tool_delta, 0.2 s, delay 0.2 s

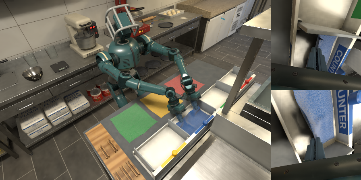R 225 823 615, 31 87 -37, 56 -49 -67, 2. L 352 827 719, 30 87 -38, 56 -49 -67, 2. Base. Camera 876, -6 65 75, 100 9 0

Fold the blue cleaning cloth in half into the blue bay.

R500481506511500500501 L500482505510500500502 B500500500
